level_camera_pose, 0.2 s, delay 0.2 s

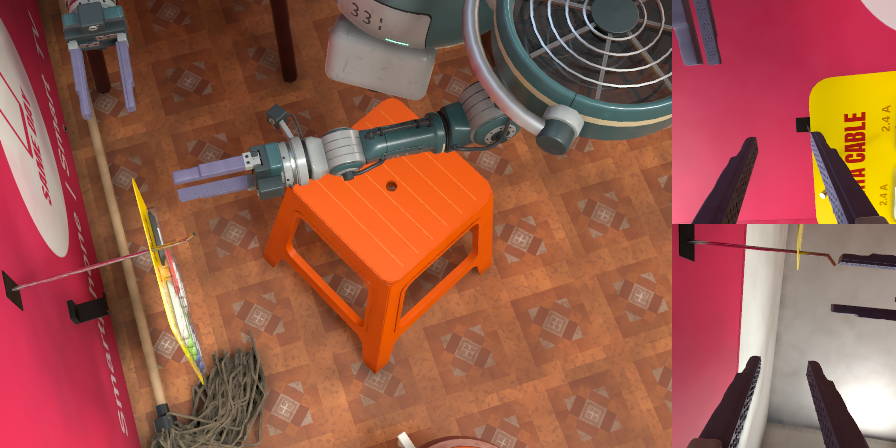R -281 1052 575, 22 4 -97, 98 2 22, 46. L -189 1147 501, -97 -2 -25, -3 100 2, 53. Camera 2045, 2 93 36, 100 -2 0
R430763394522504403598502522046 L453787375403498475497600502053

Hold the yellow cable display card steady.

R430773394 L453797375403498475497600502053
